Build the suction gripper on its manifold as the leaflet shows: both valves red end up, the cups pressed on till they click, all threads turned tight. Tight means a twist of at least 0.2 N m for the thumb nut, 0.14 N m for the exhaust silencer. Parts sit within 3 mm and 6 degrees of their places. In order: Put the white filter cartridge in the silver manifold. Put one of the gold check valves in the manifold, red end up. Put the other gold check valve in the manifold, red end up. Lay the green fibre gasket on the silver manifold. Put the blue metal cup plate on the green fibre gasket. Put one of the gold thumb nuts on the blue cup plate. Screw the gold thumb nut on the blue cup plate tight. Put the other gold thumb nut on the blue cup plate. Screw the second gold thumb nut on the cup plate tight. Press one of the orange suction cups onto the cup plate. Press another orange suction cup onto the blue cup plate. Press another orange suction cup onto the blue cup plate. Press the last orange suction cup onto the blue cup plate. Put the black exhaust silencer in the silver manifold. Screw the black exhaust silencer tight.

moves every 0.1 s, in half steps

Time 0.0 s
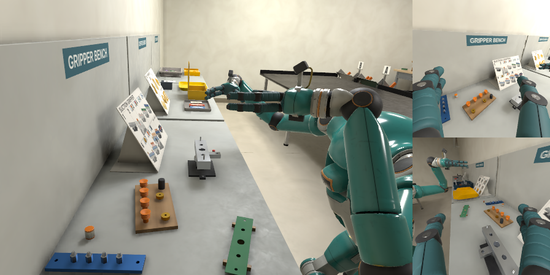C520 R520557531474513404404497526126t500425646i512574647m488574647e594595586 L523529409413506549549504587126t500575645i512426647m488426647e577585336

hold
R502492500 L502492500e510486490
R504474500500500502500e496486492 L504476500500500502500e526462480
R504454500e494470488 L508456498e536440477
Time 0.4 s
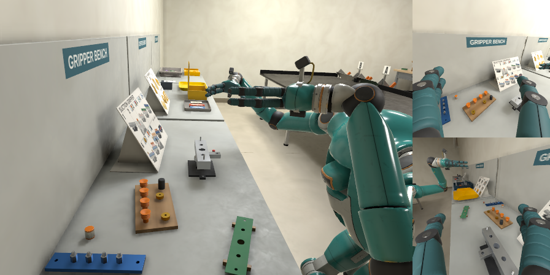C520 R520553531474513404404496526126t500425646i512574647m488574647e593594585 L524525410413505549549504587126t500575645i512426647m488426647e580581334

R504444500500500502500e494454488 L508444498500500502500e538426479
R504442500500500502500e496450488 L504442500500500502500e536426485
R502446500e500448488 L502446500e532434488
R500456500e504450488 L502456498e532444492
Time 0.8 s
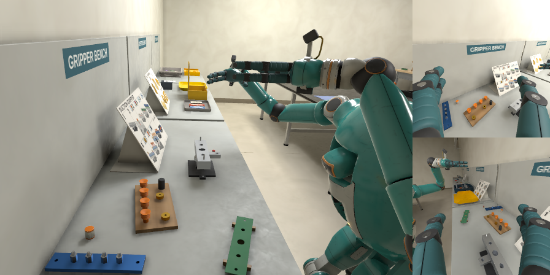C520 R521540531473512404404495526126t500425646i512574647m488574647e592583582 L525512410413504549549505587126t500575645i512426647m488426647e587565331

R500464500e506452488 L500464500e532450494
R498472500e508454486 L496472500e532454496
R492488500500500496500e510460482 L490488500500500496500e534466497
R490508500 L486508500e522484498
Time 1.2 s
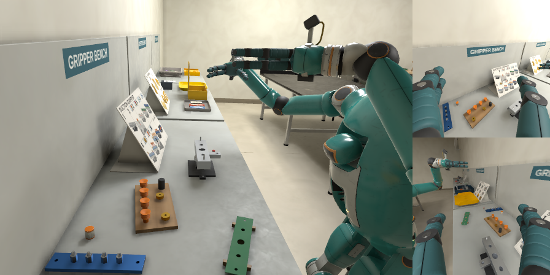C520 R520535531474512404403496526126t500425646i512574647m488574647e594573579 L524507409413505549550504587126t500575645i512426647m488426647e594555330

R492514500 L490512500
L494512500
hold
L504494500500500500500
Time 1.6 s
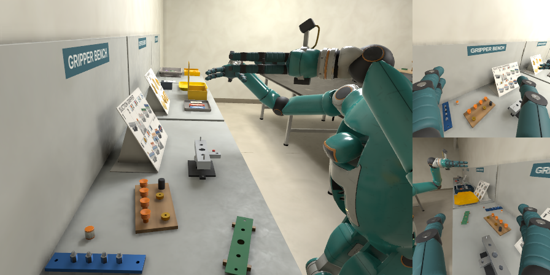C520 R519537531474513404403497526126t500425646i512574647m488574647e594574579 L523509409413506549550504587126t500575645i512426647m488426647e595556329

B501500500
B508500497
L500498500 B520501493
R494500500500500498500 B533501489
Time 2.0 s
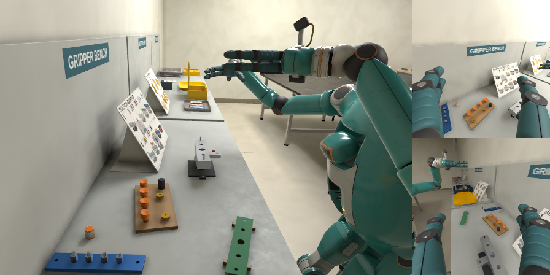C520 R516536532472513405404496527126t500425646i512574647m488574647e592574579 L519508411414506550551504586126t500575645i512426647m488426647e590555330

R490504500 B545502485
B554502482
B560502480
B563501479
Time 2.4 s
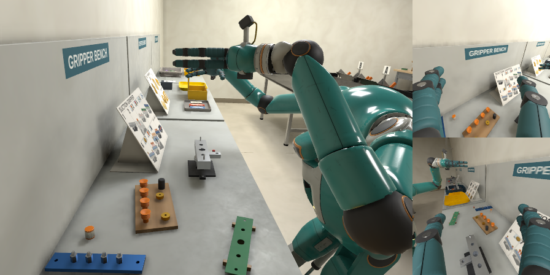C520 R496537539467513406406497533126t500425646i512574647m488574647e576573582 L491509418417506555555503583126t500575645i512426647m488426647e562555333

B563501478
B560501479
B554502482
B545502485
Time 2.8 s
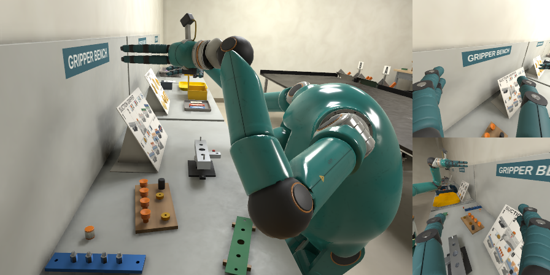C520 R475537549462513408408498538126t500425646i512574647m488574647e558573586 L463509428420506560560503580126t500575645i512426647m488426647e528555339

B535501488
B523500492
B510500496
hold
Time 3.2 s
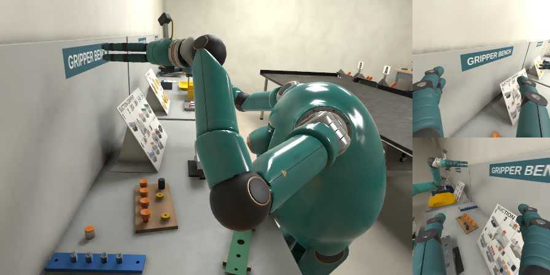C520 R468537553460513409408498540126t500425646i512574647m488574647e550573589 L454509432422506562562503578126t500575645i512426647m488426647e514555342

hold
hold
hold
hold
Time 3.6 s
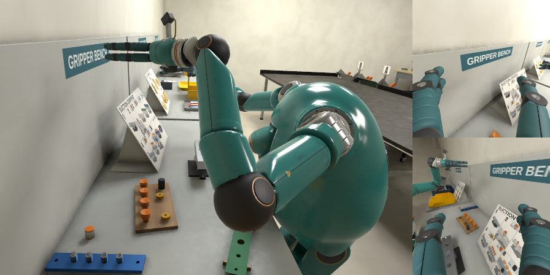C520 R469537552460513409408497540126t500425646i512574647m488574647e551573589 L455509432421506562562503579126t500575645i512426647m488426647e515555342

hold
hold
hold
hold
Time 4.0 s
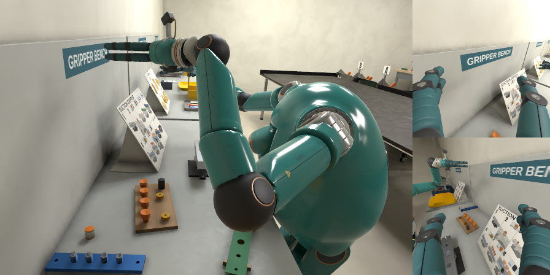C520 R469537552460513409408497540126t500425646i512574647m488574647e551573589 L455509432421506562562503578126t500575645i512426647m488426647e514555342

E499500
E483496
E455490
E422483
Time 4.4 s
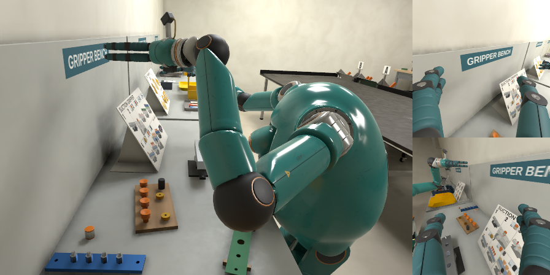C520 R469537552460513409408497540126t500425646i512574647m488574647e550573589 L455509432421506562562503578126t500575645i512426647m488426647e514555342

E400478
E397478
E416482
hold
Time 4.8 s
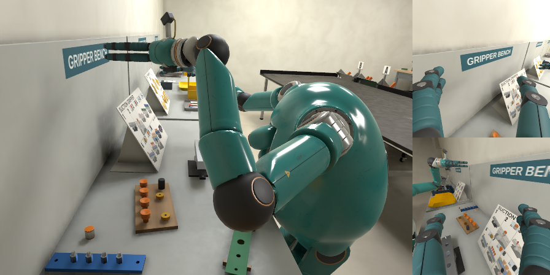C520 R469537552460513409408497540126t500425646i512574647m488574647e550573589 L455509432421506562562503578126t500575645i512426647m488426647e514555342

hold
hold
hold
hold
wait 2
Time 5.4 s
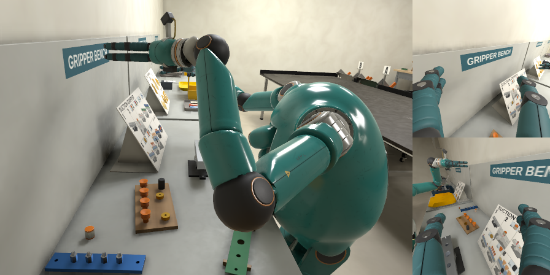C520 R469537552460513409408497540126t500425646i512574647m488574647e550573589 L455509432421506562562503578126t500575645i512426647m488426647e514555342

L493512501496500495500t500494500i500506500m500506500
L487528503494498489500t500488500i500512500m500512500
L480542504490498485500t500488500i500512500m500512500
L477552506487500482500t500490500i500511500m500511500
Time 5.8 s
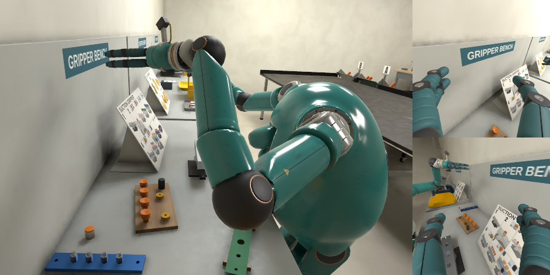C520 R469537552460513409408497540126t500425646i512574647m488574647e550573589 L453514432422514561561503579111t500565646i512437647m488437647e514555342

L477562506485500479500t500493500i500511500m500511500
L477568506485500479500t500495500i500511500m500511500
L480572507484500477500t500495500i500511500m500511500
L482574507482500478500t500494500i500511500m500511500
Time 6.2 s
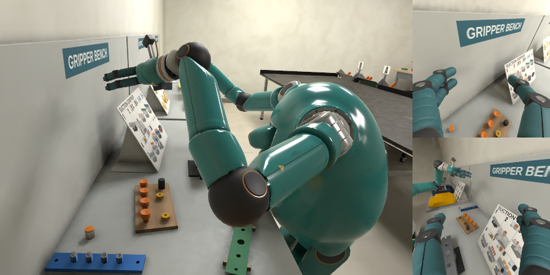C520 R469537552460513409408497540126t500425646i512574647m488574647e550573589 L448529434426533558562501579091t500557646i512449647m488449647e512554344

L484574506482500478500t500493500i500511500m500511500
L485574504482502478500t500492500i500511500m500511500
L487574503482504478500t500491500i500512500m500512500
L488574502482504478500t500491500i500512500m500512500
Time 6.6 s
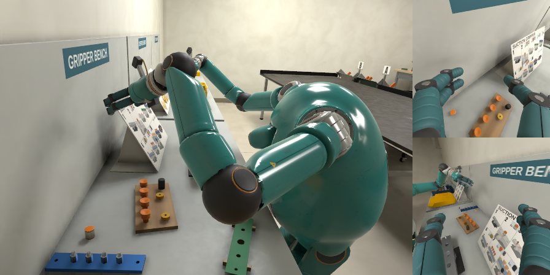C520 R469537552460513409408497540126t500425646i512574647m488574647e550573589 L444546435433552554563502577070t500548646i512462647m488462647e510555346

L490574500481502480500t500491500i500512500m500512500
L489574499482504481500t500491500i500505500m500505500
L490574498481504480500t500489500i500505500m500505500
L491574495481504480500t500488500
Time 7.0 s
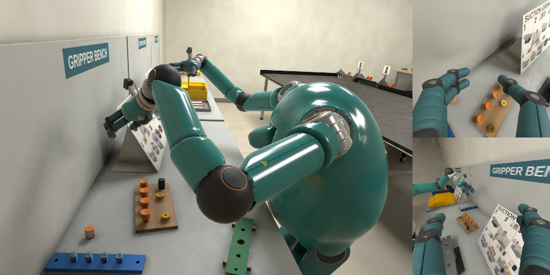C520 R469537552460513409408497540126t500425646i512574647m488574647e550573589 L442562434444568547566503575049t500537646i512471647m488471647e507557349

L488572492481504480500t500497499i500504499m500504499
L487574487481506480500t500488496i500511497m500511497
L487574485481506480500t500497499i500502499m500502499
L487572482481506480500t500488498i500507499m500507499
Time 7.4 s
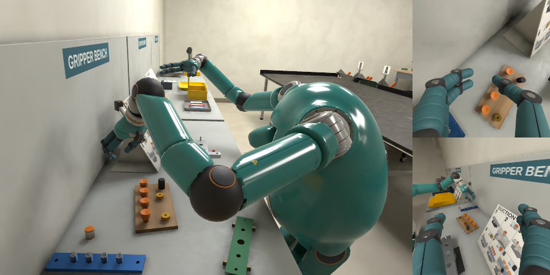C520 R469537552460513409408497540126t500425646i512574647m488574647e551573589 L440579432457582538569503572030t500526644i512479645m488479645e504559353

L485570479479506478500t500501502i500495502m500495502
L481568474479506478500i500495501m500495501
L477564469478506479500
L476562465478506479500
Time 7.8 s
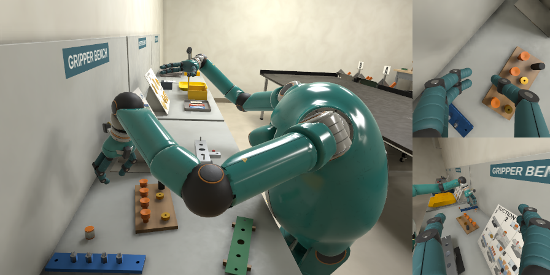C520 R469537552460513409408497540126t500425646i512574647m488574647e551573589 L436594426473593526573502568035t500527646i512475646m488475646e501561358

L474558462478506479500i500499500m500499500
L471554456479506481500
L469544453480504483500
L469536453480504483500
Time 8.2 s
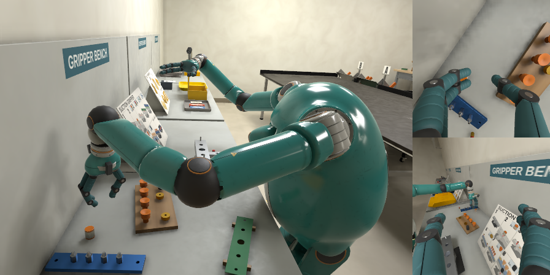C520 R469537552460513409408497540126t500425646i512574647m488574647e550573589 L430606417488598513576500565036t500527646i512474646m488474646e496561366

L470526457483504486500
L474520462485502489500
L479514468488502492500
L484508474491502495500
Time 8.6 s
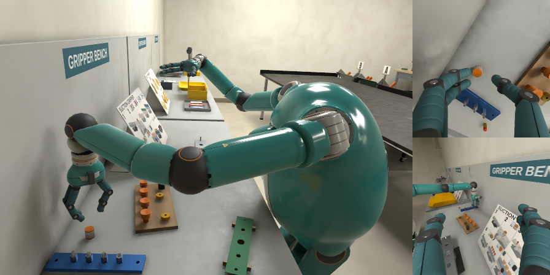C520 R469537552460513409408497540126t500425646i512574647m488574647e551573589 L425611408499600503578500563036t500527646i512474646m488474646e492559374

L490502485495500497500
L498502494
hold
hold
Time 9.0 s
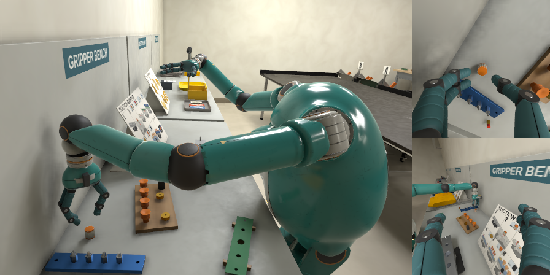C520 R469537552460513409408497540126t500425646i512574647m488574647e550573589 L424611406500600500578500563036t500527646i512474646m488474646e492559375

L503514503
L505530503
L507540502
L503538500
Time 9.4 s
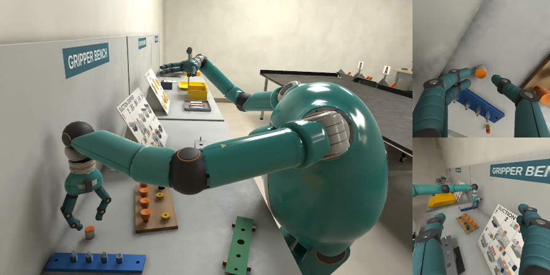C520 R469537552460513409408497540126t500425646i512574647m488574647e550573589 L425617406500600500578500563036t500527646i512474646m488474646e492562375

L500534500
L500526500498500501500
L500514500
hold
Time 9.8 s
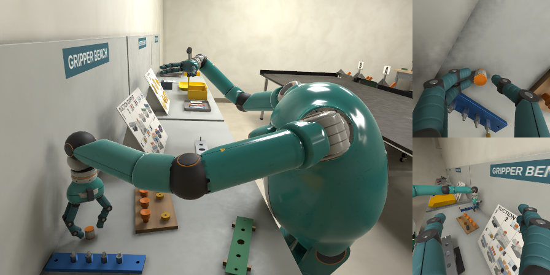C520 R469537552460513409408497540126t500425646i512574647m488574647e550573589 L425622407500600500578501563036t500527646i512474646m488474646e493564375

hold
hold
L500502497502500499500t500494500i500505500m500505500
L502504496
Lt500494500
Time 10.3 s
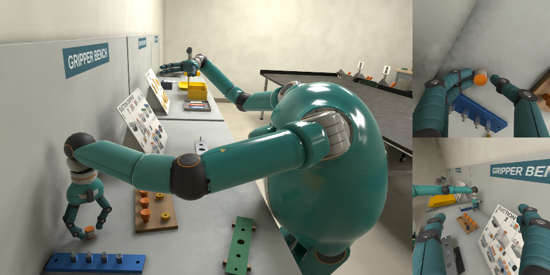C520 R469537552460513409408497540126t500425646i512574647m488574647e550573589 L425623406500600500578500563030t500523646i512477646m488477646e493564375

Lt500494500i500505500m500505500
Lt500494500i500505500m500505500
Lt500494500
Lt500494500i500505500m500505500
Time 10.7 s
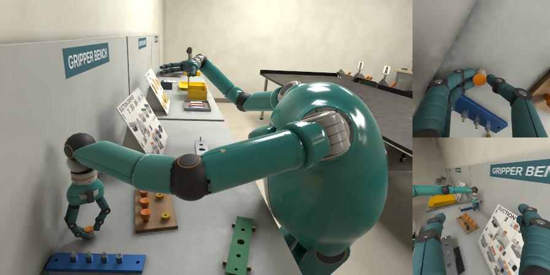C520 R469537552460513409408497540126t500425646i512574647m488574647e550573589 L425623406500600500578500563018t500517646i512482647m488482647e493564375

Lt500499500i500501500m500505500
L500496500t500497498i500502499m500502499
L503476503t500494497i500504498m500503498
L506456508500500503500t500492497
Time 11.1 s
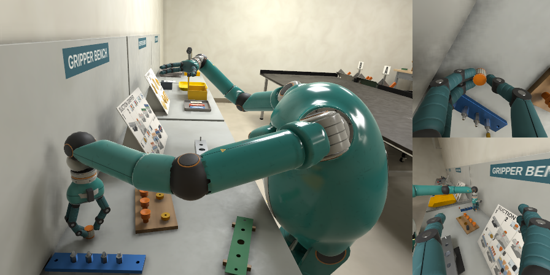C520 R469537552460513409408497540126t500425646i512574647m488574647e550573589 L425621406500600500578500563017t500516646i512482646m488483647e493563374

L519452529502500514500t500495498i500503499
L535460549503500526500e522506451
L544464559505500535500t500495498i500504499m500504499
L553462570508500540500i500505499
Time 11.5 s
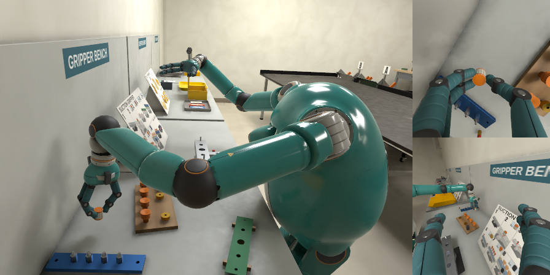C520 R469537552460513409408497540126t500425646i512574647m488574647e550574589 L431611415483598502577513563016t500515645i512482646m488482646e497563365

L561460579511500545500t500494498m500505499
L566464586516500544500
L566468588520500540500
L564472590524502535500i500505498
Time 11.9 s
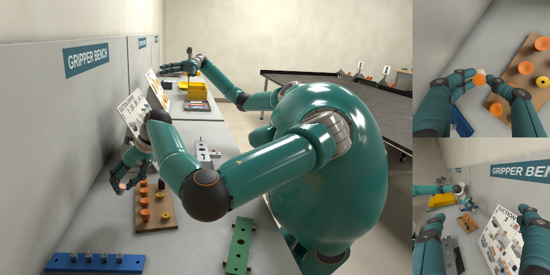C520 R470537552460513409408497540126t500425646i512574647m488574647e550573589 L444603433451587511569530566016t500515645i512482647m488483646e501565359

L564476590523504528500
L564480590523504518500
L564480590522504508500e486536548
L563482591520504499500e480530561
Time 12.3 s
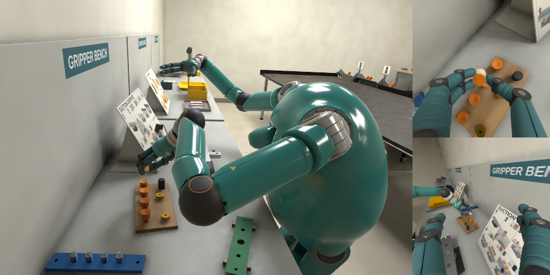C520 R469537552460513409408497540126t500425646i512574647m488574647e550573589 L458598452440576526566529569016t500515645i512482646m488483646e499572366

L563482591516504492500e474518571
L561482589510504484500e469508585
L560482591506504476500
L558482592501504470500
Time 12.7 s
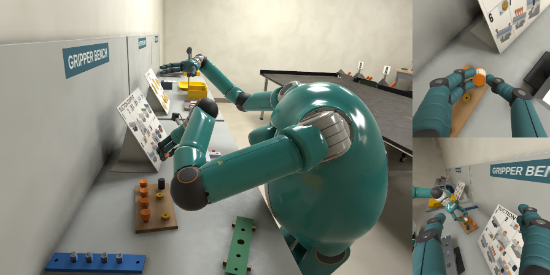C520 R469537552460513409408497540126t500425646i512574647m488574647e550573589 L471594472449579534570515570016t500515645i512482646m488483646e493574383

L561486592493502467500
L561490592486502465500e475444614
L560494594482500463500e481420612
L557496593477500462500e493416620
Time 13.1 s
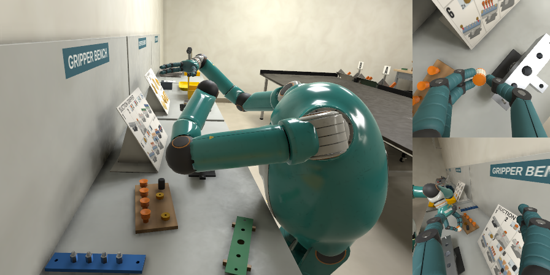C520 R469537552460513409408497540126t500425646i512574647m488574647e550573589 L484592493472592527573502568016t500515645i512482646m488483646e488564408

L557502590471500462500e510426627
L553504583469498469500e524434623
L546504574472498476500e535450611
L537504557482498484500e535462586
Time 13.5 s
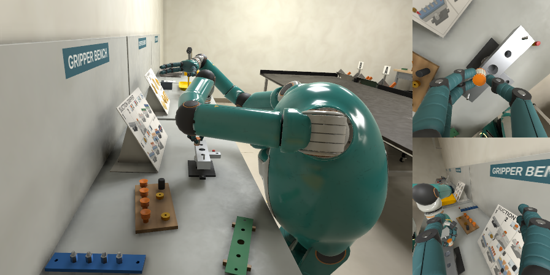C520 R469537552460513409408497540126t500425646i512574647m488574647e550573589 L497593510496600506573499569016t500515645i512482646m488483646e492550434

L525504539488500489500e526470556
L511500519495500497500
hold
hold
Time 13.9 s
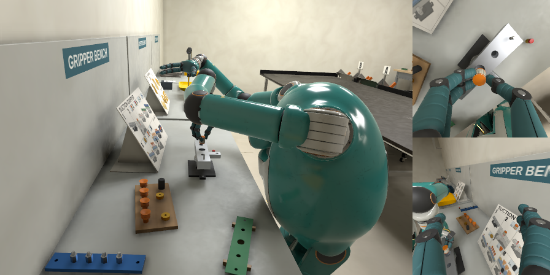C520 R469537552460513409408497540126t500425646i512574647m488574647e550573589 L501593516500600500573500569016t500515645i512482646m488483646e496546442

hold
L500514497
L502526496500500503500
L502528499
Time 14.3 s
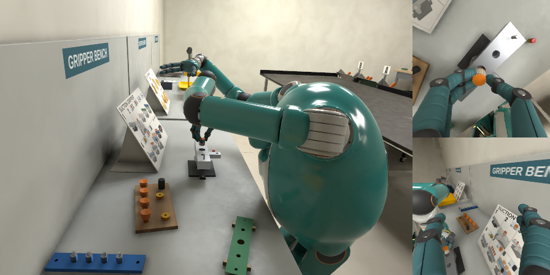C520 R469537552460513409408497540126t500425646i512574647m488574647e550573589 L501596515499600500573501569016t500515645i512482646m488483646e495547442

L502522499
L502514499
hold
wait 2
L500502500
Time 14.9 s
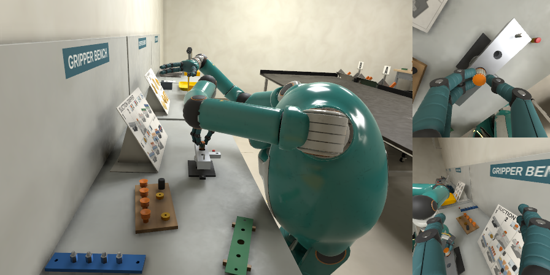C520 R469537552460513409408497540126t500425646i512574647m488574647e550573589 L501599515499600500573501569016t500515645i512482646m488483646e495549441

L500506500498500501500
L500508500
L500508500
L500510500
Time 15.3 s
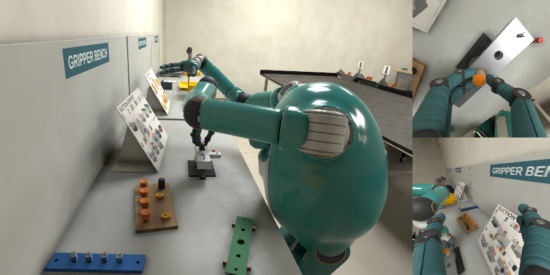C520 R469537552460513409408497540126t500425646i512574647m488574647e550573589 L501601515498600499573502569016t500515645i512482646m488483646e495549442

L501510502
L501510502
L500508500
L500506500
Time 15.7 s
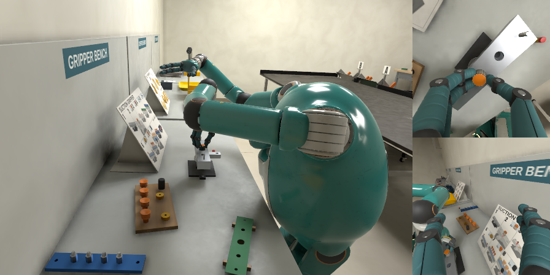C520 R469537552460513409408497540126t500425646i512574647m488574647e550573589 L501603515499600499573502569016t500515645i512482646m488483646e496550442

hold
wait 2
Lt500497499i500502499m500503499
L498498501t500501500i500501500m500501500
Lt500502500i500499500m500498500
